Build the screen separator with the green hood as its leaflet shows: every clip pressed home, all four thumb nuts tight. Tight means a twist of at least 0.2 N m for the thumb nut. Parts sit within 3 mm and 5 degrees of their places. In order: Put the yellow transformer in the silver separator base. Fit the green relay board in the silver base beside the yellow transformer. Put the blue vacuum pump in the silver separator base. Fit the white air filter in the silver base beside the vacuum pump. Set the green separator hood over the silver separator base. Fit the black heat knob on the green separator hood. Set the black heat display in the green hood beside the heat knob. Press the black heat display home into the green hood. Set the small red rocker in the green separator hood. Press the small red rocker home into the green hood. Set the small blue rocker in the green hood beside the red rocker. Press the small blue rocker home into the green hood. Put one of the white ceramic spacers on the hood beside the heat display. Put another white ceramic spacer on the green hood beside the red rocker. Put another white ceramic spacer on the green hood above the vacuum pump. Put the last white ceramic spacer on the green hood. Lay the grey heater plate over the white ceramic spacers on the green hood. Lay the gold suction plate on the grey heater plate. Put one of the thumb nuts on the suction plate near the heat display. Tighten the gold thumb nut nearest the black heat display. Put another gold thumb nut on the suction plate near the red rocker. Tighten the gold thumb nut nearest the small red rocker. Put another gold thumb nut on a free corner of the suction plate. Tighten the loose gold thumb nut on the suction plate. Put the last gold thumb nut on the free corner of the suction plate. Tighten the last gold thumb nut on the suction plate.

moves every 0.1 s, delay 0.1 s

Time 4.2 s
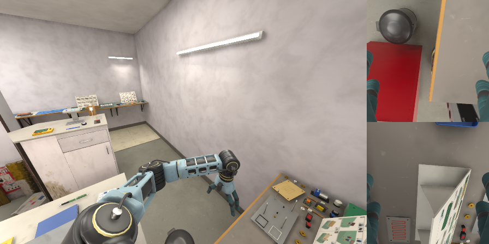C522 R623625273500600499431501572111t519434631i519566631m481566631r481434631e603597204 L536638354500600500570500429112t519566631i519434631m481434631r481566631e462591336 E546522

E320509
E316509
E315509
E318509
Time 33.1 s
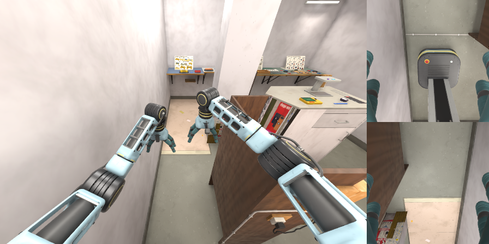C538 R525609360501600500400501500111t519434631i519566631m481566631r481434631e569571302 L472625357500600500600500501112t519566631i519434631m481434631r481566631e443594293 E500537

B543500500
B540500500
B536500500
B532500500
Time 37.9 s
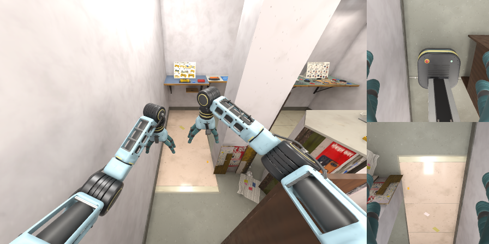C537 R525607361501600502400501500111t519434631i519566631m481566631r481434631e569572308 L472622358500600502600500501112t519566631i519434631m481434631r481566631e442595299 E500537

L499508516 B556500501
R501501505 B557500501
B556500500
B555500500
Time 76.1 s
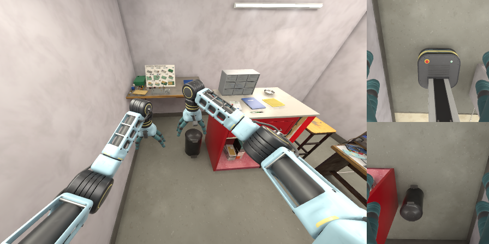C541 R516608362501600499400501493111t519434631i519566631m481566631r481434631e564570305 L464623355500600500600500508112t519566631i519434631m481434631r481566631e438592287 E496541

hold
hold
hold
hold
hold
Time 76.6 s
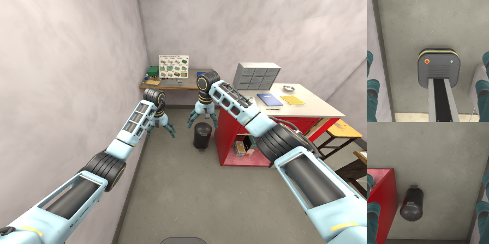C543 R525607361501600499400501500111t519434631i519566631m481566631r481434631e568569301 L472622358500600500600500501112t519566631i519434631m481434631r481566631e442592292 E500543

hold
B502500500
B504501500
B506502500
B509502500
B513503500
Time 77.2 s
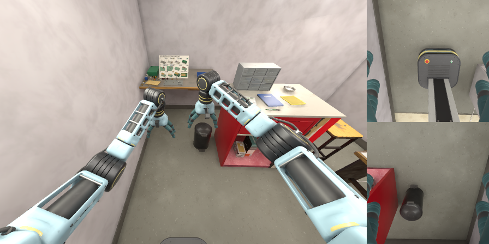C543 R525607362501600499400501500111t519434631i519566631m481566631r481434631e568569301 L472622358500600500600500501112t519566631i519434631m481434631r481566631e442592292 E500543

B516504499
B518504499
B520505499
B523506500
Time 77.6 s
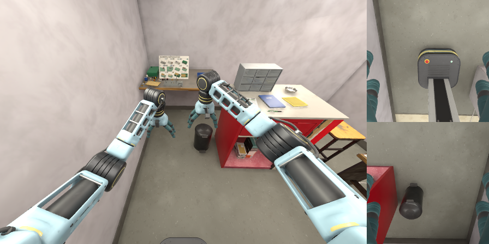C543 R525607362501600499400501500111t519434631i519566631m481566631r481434631e568569302 L472622358500600500600500501112t519566631i519434631m481434631r481566631e442591293 E500543

B526506499
B528506499
B530507499
B533508499
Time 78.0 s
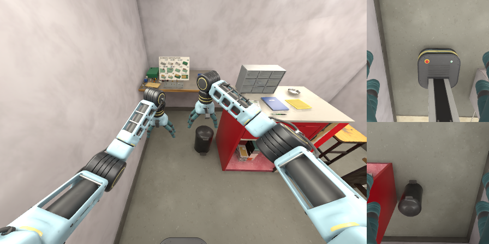C543 R525607362501600499400501500111t519434631i519566631m481566631r481434631e568569303 L472622358500600500600500501112t519566631i519434631m481434631r481566631e442591294 E500543

B536509499
B538509499
B539509499
B541510499
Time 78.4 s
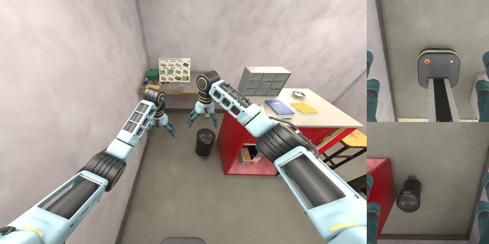C543 R525607362501600499400501500111t519434631i519566631m481566631r481434631e568569301 L472622358500600500600500501112t519566631i519434631m481434631r481566631e442591292 E500543

B543511499
B545511499
B547511499
B549511499
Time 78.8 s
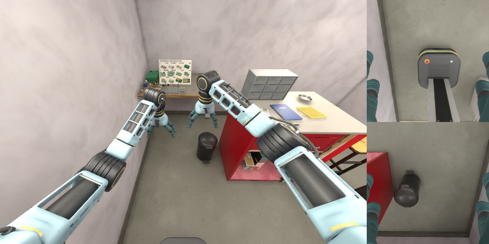C543 R525607362501600499400501500111t519434631i519566631m481566631r481434631e568569301 L472622358500600500600500501112t519566631i519434631m481434631r481566631e442592292 E500543

B550512498
B551512498
B551512499
B552512499
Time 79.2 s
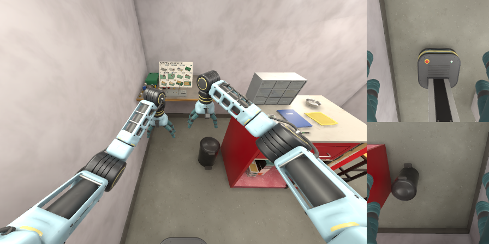C543 R525607362501600499400501500111t519434631i519566631m481566631r481434631e568569301 L472622358500600500600500501112t519566631i519434631m481434631r481566631e442591292 E500543

B554513498
B555513498
B555513499
B555513499
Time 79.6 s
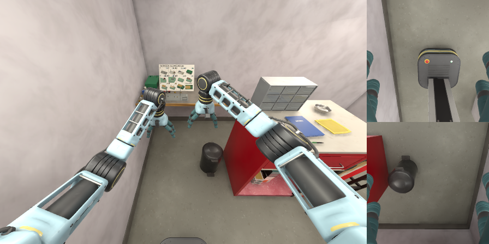C543 R525607362501600499400501500111t519434631i519566631m481566631r481434631e568569301 L472622358500600500600500501112t519566631i519434631m481434631r481566631e442592292 E500543

B555513498
B555513498
B555514498
B555514499
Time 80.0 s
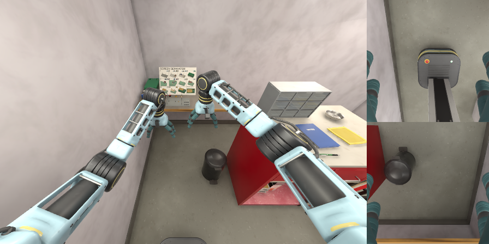C543 R525607361501600499400501500111t519434631i519566631m481566631r481434631e569569301 L472622358500600500600500501112t519566631i519434631m481434631r481566631e442592292 E500543

B555513499
B554512499
B553512498
B553513498
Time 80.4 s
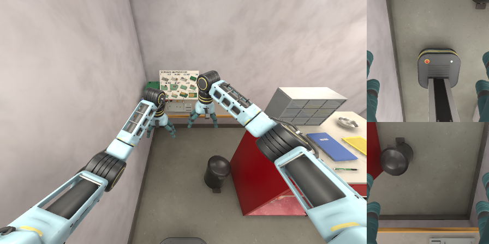C543 R525607361501600499400501500111t519434631i519566631m481566631r481434631e568569303 L472623358500600500600500501112t519566631i519434631m481434631r481566631e442592295 E500543

B552513498
B550512499
B549511499
B548511499
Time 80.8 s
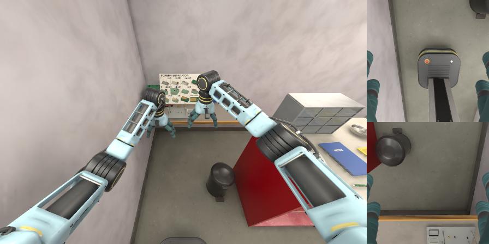C543 R525607361501600499400501500111t519434631i519566631m481566631r481434631e569569301 L472623358500600500600500501112t519566631i519434631m481434631r481566631e442592292 E500543

B547511499
B545511499
B543511498
B541510498
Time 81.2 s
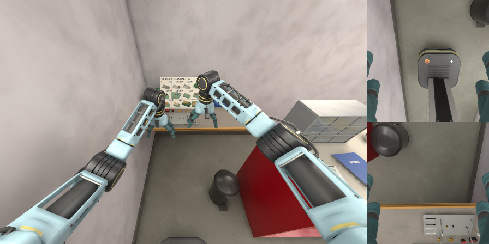C543 R525607361501600499400501500111t519434631i519566631m481566631r481434631e568569303 L472623358500600500600500501112t519566631i519434631m481434631r481566631e441592294 E500543

B539509499
B537509499
B535508499
B533508499
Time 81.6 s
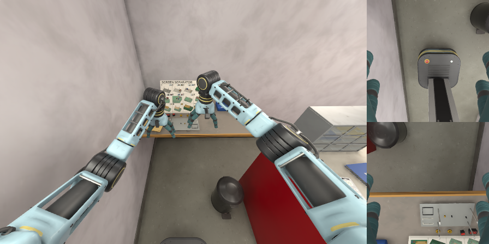C543 R525607361501600499400501500111t519434631i519566631m481566631r481434631e569569301 L472622358500600500600500501112t519566631i519434631m481434631r481566631e442592292 E500543

B530507499
B527507499
B525506500
B523505500
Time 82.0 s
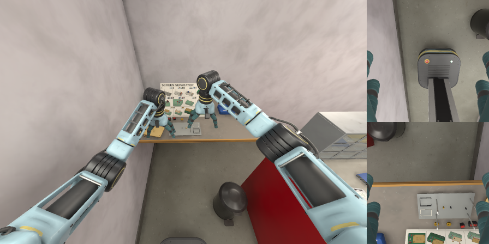C543 R525607361501600499400501500111t519434631i519566631m481566631r481434631e568569302 L472622358500600500600500501112t519566631i519434631m481434631r481566631e442592293 E500543

B520505499
B517504499
B515503500
B512503500
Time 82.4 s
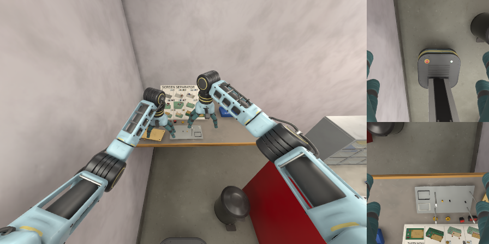C543 R525607361501600499400501500111t519434631i519566631m481566631r481434631e569569301 L472623358500600500600500501112t519566631i519434631m481434631r481566631e442592292 E500543

B509503500
B506502500
hold
hold
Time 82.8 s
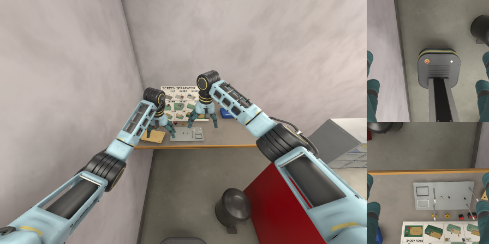C543 R525607361501600499400501500111t519434631i519566631m481566631r481434631e569569300 L472622358500600500600500501112t519566631i519434631m481434631r481566631e442592291 E500543

hold
hold
hold
hold
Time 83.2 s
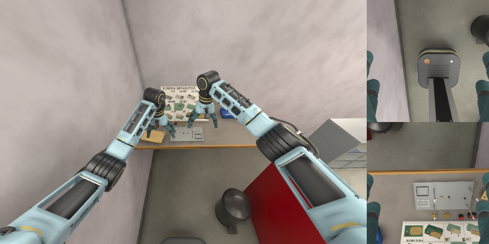C543 R525607361501600499400501500111t519434631i519566631m481566631r481434631e568569301 L472622358500600500600500501112t519566631i519434631m481434631r481566631e442592292 E500543

hold
B504499500
B511497500
B520496500
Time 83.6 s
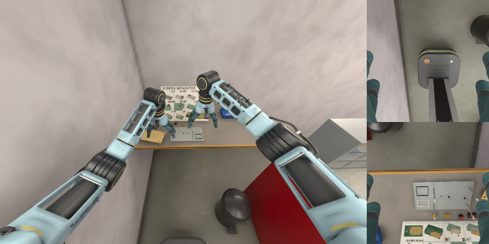C543 R525607362501600499400501500111t519434631i519566631m481566631r481434631e569569301 L472622358500600500600500501112t519566631i519434631m481434631r481566631e442592292 E500543

B527494500
B534492500
B540491499
B544491499
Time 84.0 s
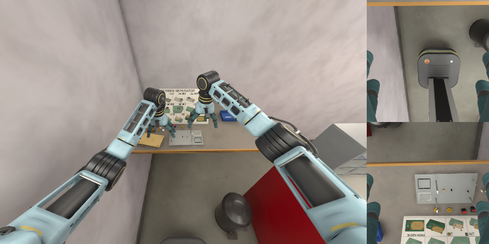C543 R525607362501600499400501500111t519434631i519566631m481566631r481434631e568569302 L472623359500600500600500501112t519566631i519434631m481434631r481566631e443591293 E500543

B546490500
B548489500
B548489499
B547490499
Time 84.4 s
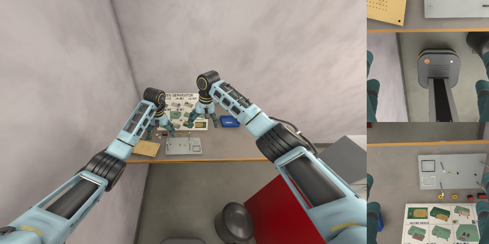C543 R525607362501600499400501500111t519434631i519566631m481566631r481434631e569569304 L472622358500600500600500501112t519566631i519434631m481434631r481566631e443592295 E500543

B545490500
B541491500
B535492500
B528494500
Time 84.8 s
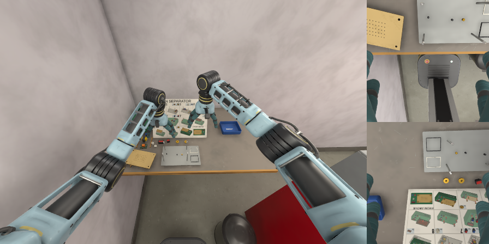C544 R525607361501600499400501500111t519434631i519566631m481566631r481434631e569569301 L472623358500600500600500501112t519566631i519434631m481434631r481566631e442592292 E500543

B521495500
B513497500
hold
hold
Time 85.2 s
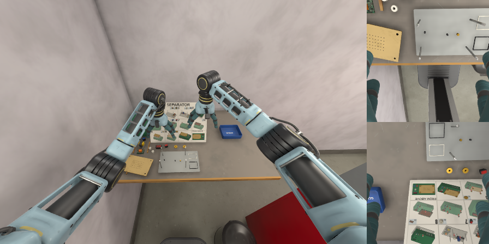C544 R524607361501600499400501500111t519434631i519566631m481566631r481434631e569569300 L472623357500600500600500501112t519566631i519434631m481434631r481566631e442592290 E500543

hold
L495499498500493500500
L492501499500485500500e492497501
L489501499500480500500
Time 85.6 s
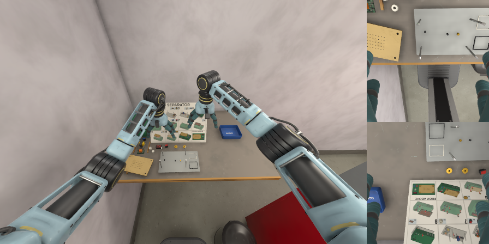C543 R525607362501600499400501500111t519434631i519566631m481566631r481434631e569569302 L472622358500600500600500502112t519566631i519434631m481434631r481566631e442592293 E500543

L488500498500478500500e485497501
L488500496500477500500e485497501
L489499496500477500500e485496502
L489499496500477500500e486496501
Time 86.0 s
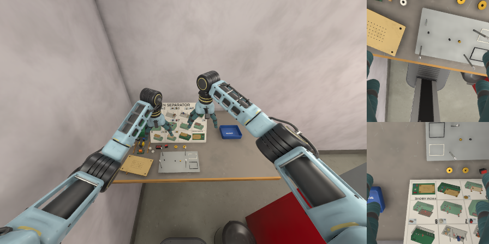C543 R525607361501600499400501500111t519434631i519566631m481566631r481434631e568569301 L468623357500600500597500526112t519566631i519434631m481434631r481566631e437592291 E500543

L489499497500477500500e487496501
L489500498500477500500e487495501
L489500498500477500500
L489499498500477500500e487495501
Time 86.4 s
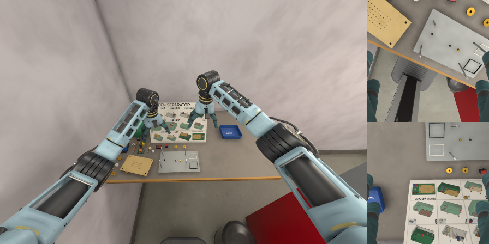C543 R525607361501600499400501500111t519434631i519566631m481566631r481434631e569569301 L464623357500600500585500553112t519566631i519434631m481434631r481566631e432591291 E500543

L489499497500477500500e486494501
L488498498500477499500e485493501
L488499498500477499500e486493500
L488499498500477500500e487493500
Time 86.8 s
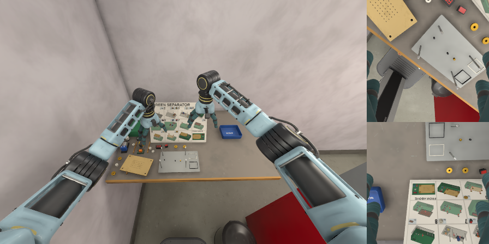C543 R525607361501600499400501500111t519434631i519566631m481566631r481434631e569569301 L461622357500600501568500573112t519566631i519434631m481434631r481566631e427589291 E500543

L489500498500477500500e488492500
L489499498500477500500e488492500
L488499498500477500500e487492500
L488498498500477500500e488492500
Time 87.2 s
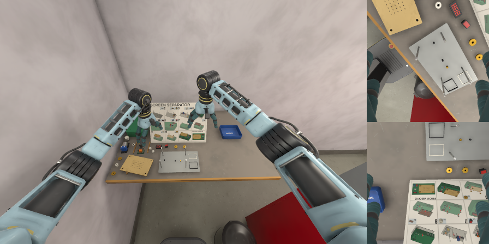C543 R525607361501600499400501500111t519434631i519566631m481566631r481434631e569570301 L457623357500600501547500588112t519566631i519434631m481434631r481566631e422587291 E500543

L488498498500477500500e488492500
L489499497500477500500e488491500
L489499497500477500500
L489499498500477500500e491494499
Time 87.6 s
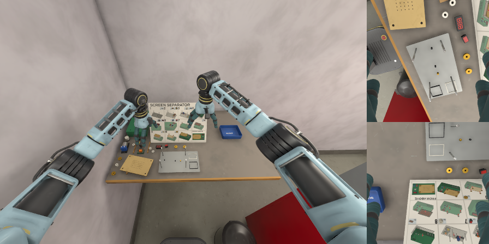C543 R525607361501600499400501500111t519434631i519566631m481566631r481434631e569569301 L453623356500600501523500597112t519566631i519434631m481434631r481566631e418585290 E500543

L489500498500477499500e491494500
L488500499500477500500
L488499499500477500500e492494499
L488499498500477500500
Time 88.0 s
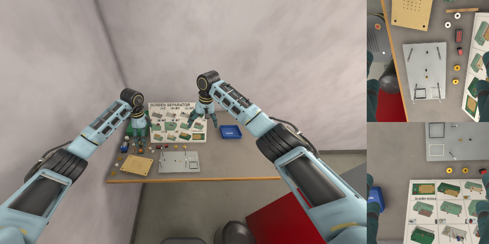C543 R525607361501600499400501500111t519434631i519566631m481566631r481434631e569569301 L450622357500600501497499600112t519566631i519434631m481434631r481566631e414584289 E500543

L488499498500477500500
L488499497500477500500
L488499497500477500500
L488500497500477500500
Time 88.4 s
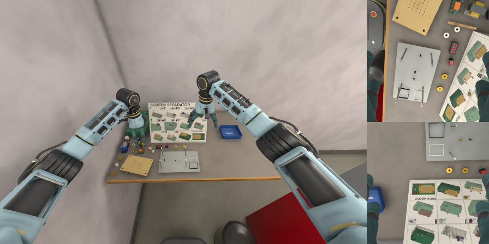C543 R525607361501600499400501500111t519434631i519566631m481566631r481434631e569569301 L446622356500600501471499596112t519566631i519434631m481434631r481566631e412584288 E500543

L488499497500477500500
L487499498500477500500
L487499498500477500500
L487499498500477500500e494496498
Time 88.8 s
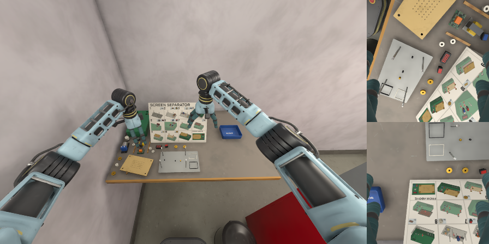C543 R525607361501600499400501500111t519434631i519566631m481566631r481434631e569569301 L442622356500600500450500586112t519566631i519434631m481434631r481566631e411584287 E500543

L488500497500477500500
L489500497500477500500
L488500497500477500500
L488499498500477500500
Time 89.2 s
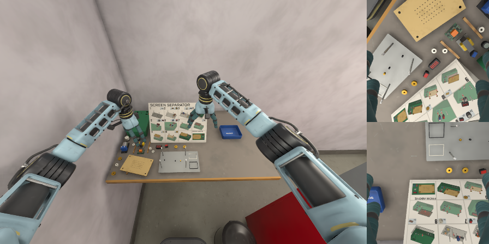C543 R525607361501600499400501500111t519434631i519566631m481566631r481434631e569569301 L438623356500600500429500571112t519566631i519434631m481434631r481566631e409584286 E500543

L487499498500477500500
L487499498500477500500
L487499498500477500500
L488500498500477500500
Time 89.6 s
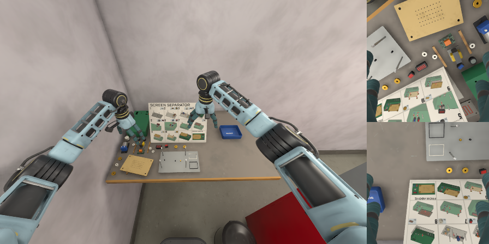C543 R525607362501600499400501500111t519434631i519566631m481566631r481434631e569569301 L433623356500600500413500550112t519566631i519434631m481434631r481566631e407584285 E500543

L488500498500477500500
L488500498500477500500
L488499498500477500500
L488499498500477500500
